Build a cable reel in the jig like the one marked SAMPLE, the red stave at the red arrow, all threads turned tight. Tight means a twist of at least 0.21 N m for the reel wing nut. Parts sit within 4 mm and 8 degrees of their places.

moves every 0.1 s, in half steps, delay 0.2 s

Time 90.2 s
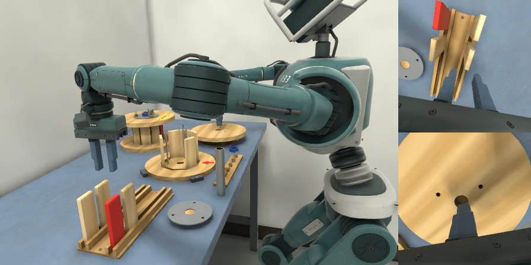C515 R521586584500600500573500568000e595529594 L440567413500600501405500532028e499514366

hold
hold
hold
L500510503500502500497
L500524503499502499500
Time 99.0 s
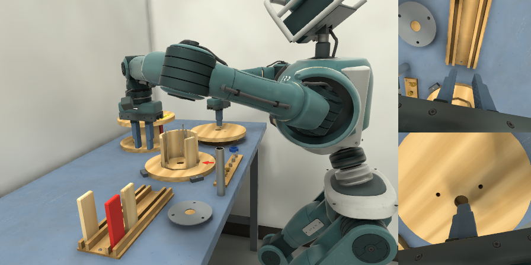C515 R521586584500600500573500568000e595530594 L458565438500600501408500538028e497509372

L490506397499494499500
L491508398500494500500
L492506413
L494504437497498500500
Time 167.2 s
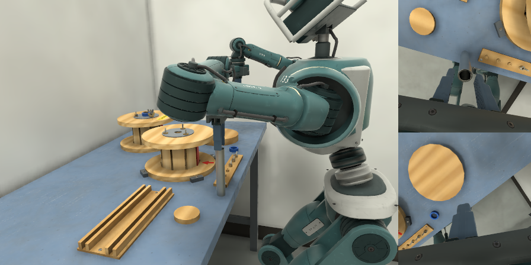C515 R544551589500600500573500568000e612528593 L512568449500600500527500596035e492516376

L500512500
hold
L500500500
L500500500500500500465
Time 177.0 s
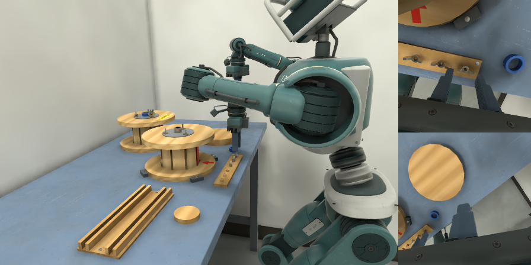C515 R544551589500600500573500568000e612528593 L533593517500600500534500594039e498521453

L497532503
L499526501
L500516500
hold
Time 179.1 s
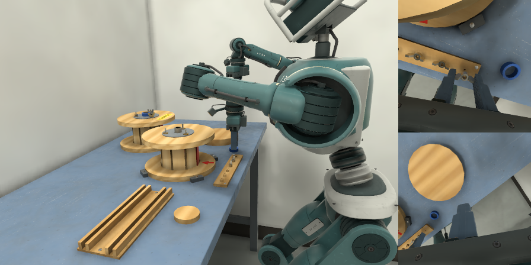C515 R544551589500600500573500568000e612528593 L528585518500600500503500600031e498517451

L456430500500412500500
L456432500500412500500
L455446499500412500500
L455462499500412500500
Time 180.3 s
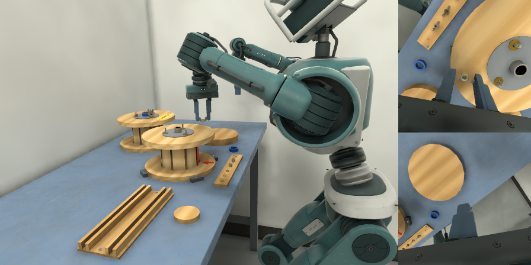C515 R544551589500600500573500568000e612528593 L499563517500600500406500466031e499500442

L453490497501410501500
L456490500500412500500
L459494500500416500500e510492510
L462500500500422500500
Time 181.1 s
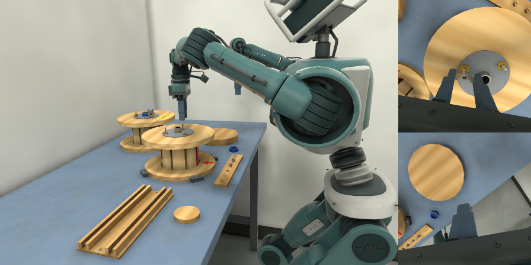C515 R544551589500600500573500568000e612528593 L483562517500600500490500401031e501499444

L500500500500500500500
hold
L503502500
L503506500
L500508500
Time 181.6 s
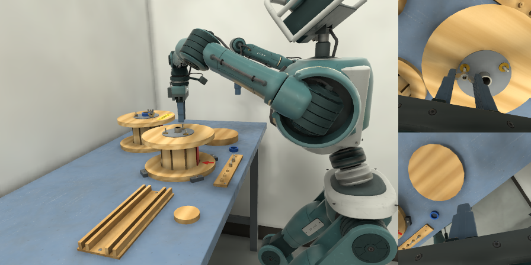C515 R544551589500600500573500568000e612528593 L483563517500600500491500400031e501499444

L500514500
L500518500
L500518500
L500516500
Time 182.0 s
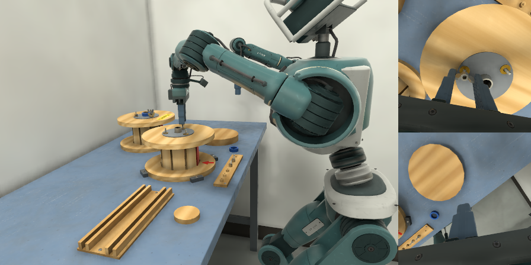C515 R544551589500600500573500568000e612528593 L483566517500600500491500400031e500500444

L500510500
hold
hold
L500504500500542500500
L500504500500584500500
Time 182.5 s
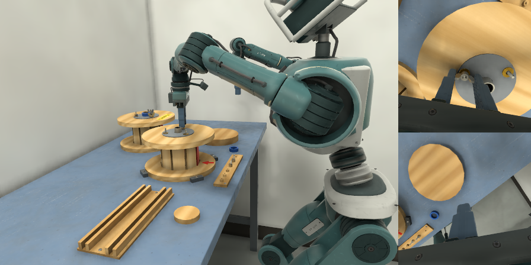C515 R544551589500600500573500568000e612528593 L483568517500600500491500400031e500501444

L500504500500598500500
L500504500499600501500
L500504500499602501500
L500504500497594500510
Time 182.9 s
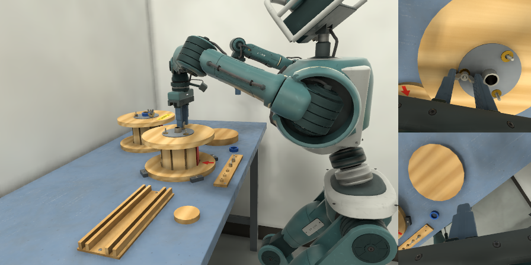C515 R544551589500600500573500568000e612528593 L483568517500600500438500422031e497504443

L500504500497560500504
L500500503500522500500
L496490513
L495484526
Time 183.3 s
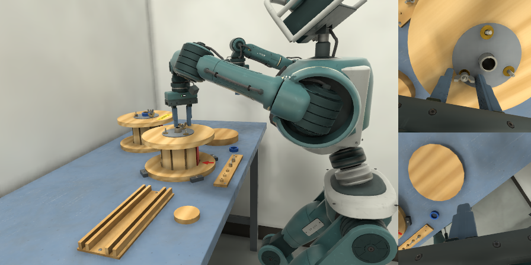C515 R544551589500600500573500568000e612528593 L483568517500600500406500465035e496507443

L507490528
L521498525
L527502518
L529500510
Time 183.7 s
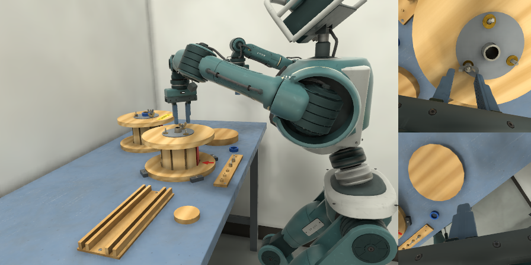C515 R544551589500600500573500568000e612528593 L484566522500600500406500466035e499507448

L527500501e504484496
L525500488
L520500472
L517500464
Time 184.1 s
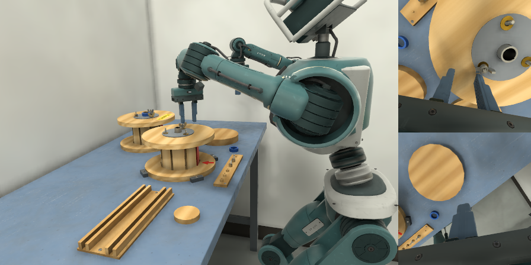C515 R544551589500600500573500568000e612527593 L490566523500600500406500466035e500505448

L507500463
L493500469
L481500479
L471500487
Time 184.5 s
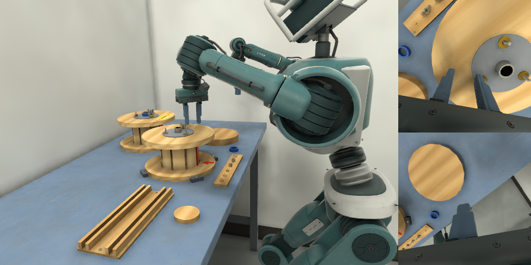C515 R544551589500600500573500568000e612527593 L492566515500600500406500466035e497502440

L470500497
L471500508
L477502525
L483502536
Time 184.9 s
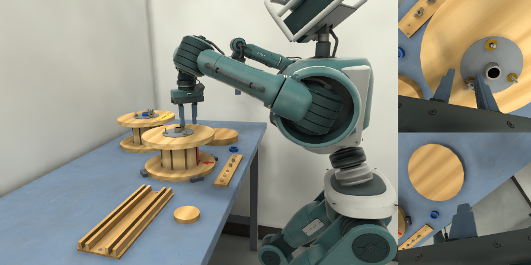C515 R544551589500600500573500568000e612527593 L487566514500600500406500465035e496504440

L494500538
L505500532
L518500522
L527500515
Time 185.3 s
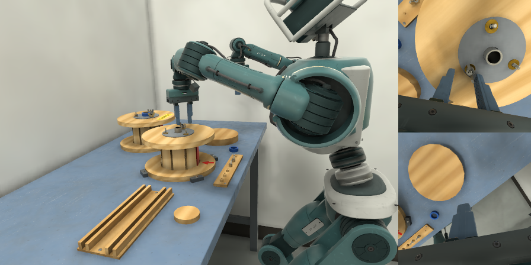C515 R544551589500600500573500568000e612527593 L485567522500600500406500465035e499507448

L533500503
L531500491
L525500474
L516500463
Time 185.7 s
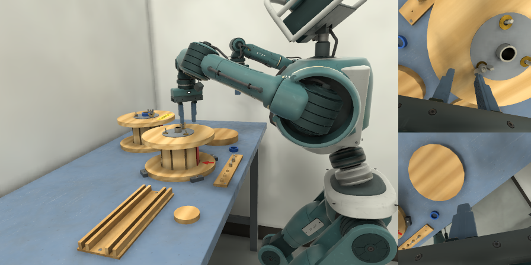C515 R544551589500600500573500568000e612527593 L490567523500600500406500466035e500505448

L506500462
L493500469
L481500479
L474500487
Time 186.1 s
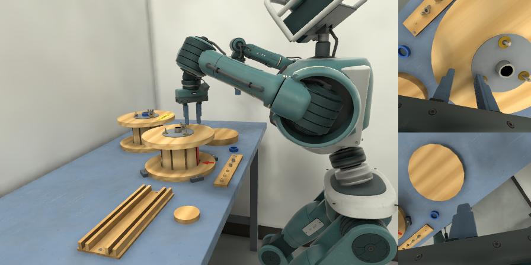C515 R544551589500600500573500568000e612527593 L492567516500600500406500466035e497503440

L470500497
L469500509
L477502525
L481500535
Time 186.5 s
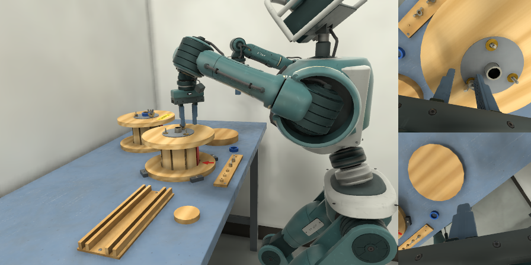C515 R544551589500600500573500568000e612527593 L486567515500600500406500466034e496504441

L491500527
hold
hold
hold
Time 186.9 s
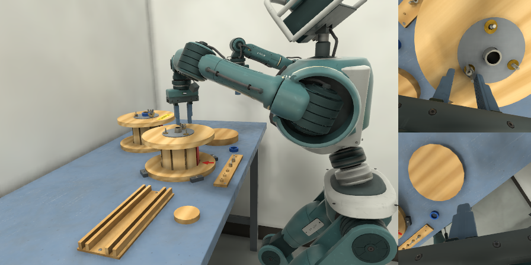C515 R544551589500600500573500568000e612527593 L484567520500600500406500465035e498506446

L503500511
L509500522
L519500523
L527500515
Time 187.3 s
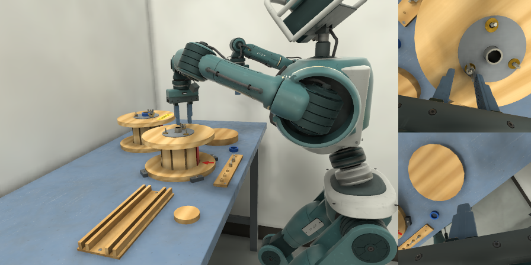C515 R543551589500600500573500568000e612527593 L484567521500600500406500465035e499507448

L530500503
L529500489
L522500474
L514500464
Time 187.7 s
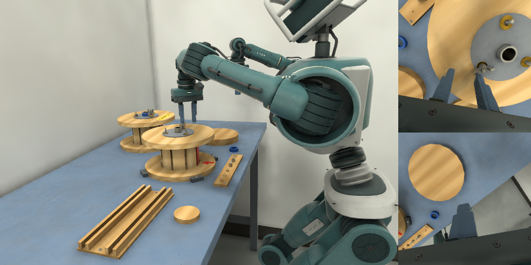C515 R544551589500600500573500568000e612527593 L490567523500600500406500466035e500506448

L507500463
L493500469
L481500479e495492482
L473500485
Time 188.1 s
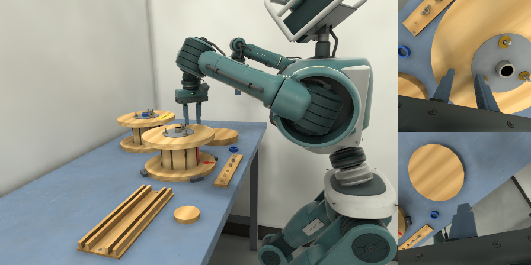C515 R544551589500600500573500568000e612527593 L492567516500600500406500466035e497503440

L469500495
L469500509
L475502526
L483500536
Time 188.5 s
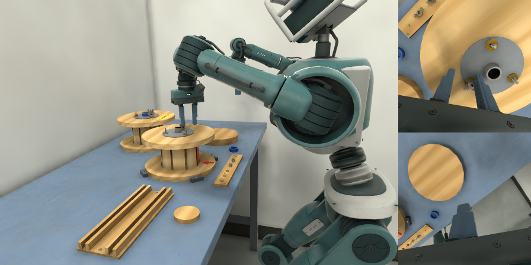C515 R544551589500600500573500568000e612528593 L486567515501600500406501465034e496504441

L495500537
L507502531
L518500522
L527500515
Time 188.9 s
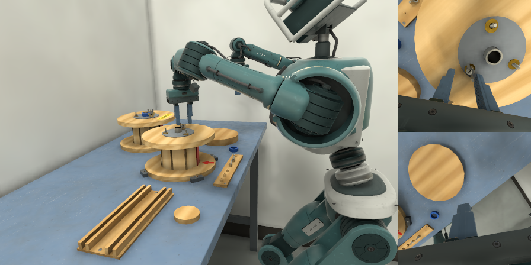C515 R543551589500600500573500568000e612528593 L484567521500600500406500465035e499507448

L530500503
L529500489
L525500474
L517500464
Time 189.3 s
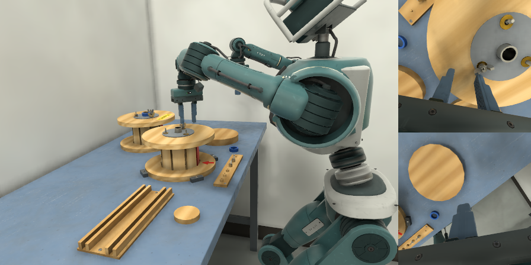C515 R544551589500600500573500568000e612528593 L490567523500600500406500466035e500505448

L507500463
L493500469
L480500478
L471500487
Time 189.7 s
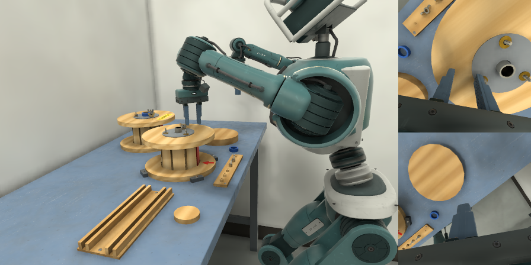C515 R544551589500600500573500568000e612528593 L492567516500600500406500466035e497503441

L469500495
L471500508
L477502525
L483502533499500501491
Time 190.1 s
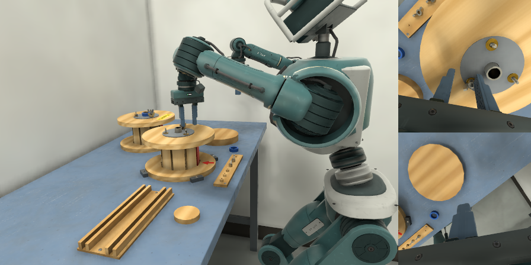C515 R544551589500600500573500568000e612528593 L487567514500600500406500465035e496504440

L486508517
L490512493501508501469
L494508486501540501500
L500502494500576500500
